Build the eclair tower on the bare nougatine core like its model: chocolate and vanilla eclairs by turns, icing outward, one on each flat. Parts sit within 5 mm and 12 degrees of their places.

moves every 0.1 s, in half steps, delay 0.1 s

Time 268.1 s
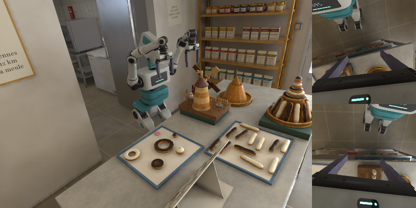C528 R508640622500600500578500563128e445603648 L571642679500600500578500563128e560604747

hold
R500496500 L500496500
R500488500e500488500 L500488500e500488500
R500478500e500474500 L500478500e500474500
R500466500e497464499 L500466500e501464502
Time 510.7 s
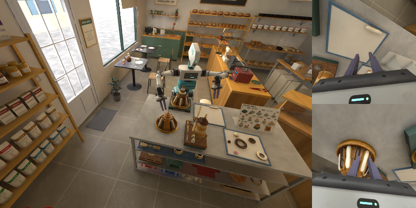C539 R538770553532586460577501564032e517705654 L700750587511597478590500544038e739699659

R572448565522436526500 L525572534540448528500e505532494
R568446565519436528500 L527564531537448534500
R566438564515436530500 L530554527533450537500
R564432562511438531500e551442487 L532550525528450539500
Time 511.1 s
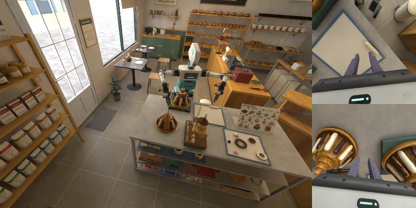C539 R553758567526596488539501592032e526696649 L706765594490599509566500575038e741708658

R558428562509438535500e553438497 L530548521524448540500
R554426561505438535500e548440503 L528548519520450542500
R553428557501440534500 L521550514516454542500
R551430555497440532500 L513552511511462535500
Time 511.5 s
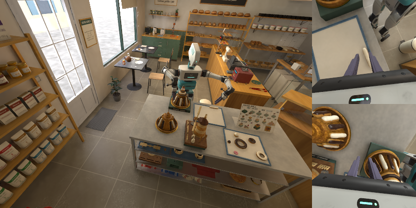C539 R565743580503600499493501600032e536683650 L712775599455588515533500595038e750719664

R549434551493442529500 L499550508506474525500
R544440546491448527500 L489544505503484514500
R535452537490458521500 L490524503
R528466527493468515500 L496508502
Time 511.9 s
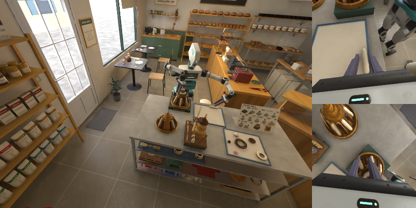C539 R576729591482598490453500588032e541673655 L712786600439579510515499599038e753726669

R515482513495482508500
hold
R500500500
hold
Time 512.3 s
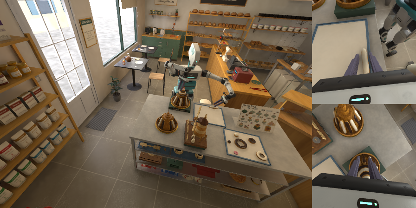C539 R578725593478596485443500582032e541671657 L712786601439579510515500599038e753726669

hold
L496518502
L492534503500502500496
L492536503
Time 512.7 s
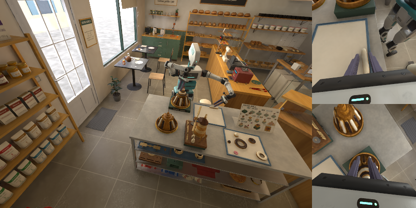C539 R578725593479597485443500583032e541671657 L711788601439579510516500599038e753727669

L494528499
L496520500
L498512500500500500496
L500506500
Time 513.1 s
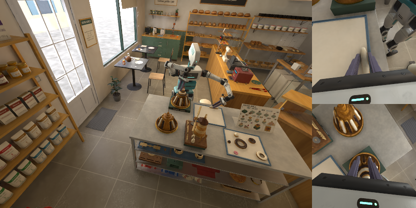C539 R578725593479597485444500583032e541671657 L710794601439579510516500599030e752729668

L500502500500500500496
hold
L500502500500500500496
hold
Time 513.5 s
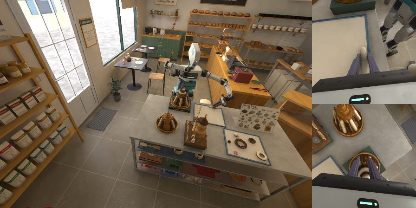C539 R578725593479597485444500583032e541671657 L710794601439579510516500599026e752729668

L500502500500500500496
L500498500
L500484500500500500496
L500464500
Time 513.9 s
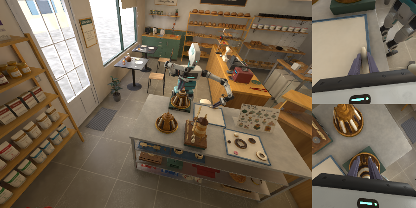C539 R578725593479597485444500583032e541671657 L710793601439579510516500599024e753729668

L502440500498498496500
R500500500 L508422499497498490496
L520404496496500476500e503440506
L531390495496500461500e496426500
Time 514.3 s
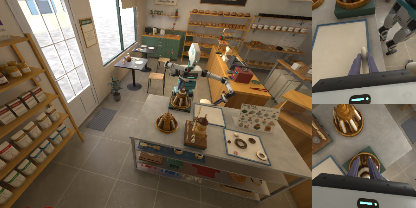C539 R579725593479597485444500583032e541671657 L712777601447584508515500599023e754720670

L539386496495500451500e488424497
L542388498493500449500e481424490
L545390496493502447500
L546388498491504445500
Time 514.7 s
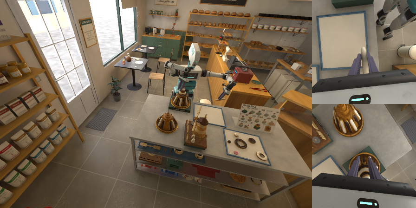C539 R578725593479597485444500583032e541671657 L721752600482598503516500599023e751704669

L546388500491506443500e462420494
L544386504489510443500e459406508
L545384508489512445500e458398524
L545384510489512445500e457404534
